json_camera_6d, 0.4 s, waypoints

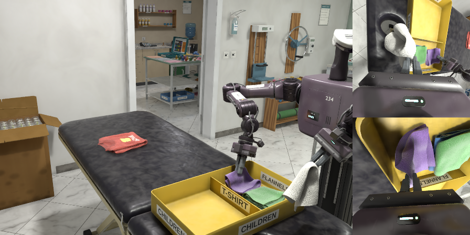R 275 236 1403, -26 96 -9, 52 6 -85, 8. L 455 160 1060, -51 75 43, -47 -66 59, 7. Base. Camera 1576, 2 -95 -31
{"right": {"position": [0.275, 0.236, 1.403], "rotation": [0.813, 0.266, 0.518, 0.522, 0.061, -0.851], "gripper": 0.008}, "left": {"position": [0.455, 0.160, 1.060], "rotation": [-0.719, -0.100, -0.688, -0.472, -0.657, 0.588], "gripper": 0.007}, "base": [0.000, 0.000, 0.000]}

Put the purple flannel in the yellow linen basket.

{"right": {"position": [0.269, 0.261, 1.422], "rotation": [0.778, 0.257, 0.574, 0.526, 0.235, -0.818], "gripper": 0.005}, "left": {"position": [0.456, 0.160, 1.060], "rotation": [-0.718, -0.099, -0.689, -0.473, -0.657, 0.588], "gripper": 0.005}, "base": [0.000, 0.000, 0.000]}
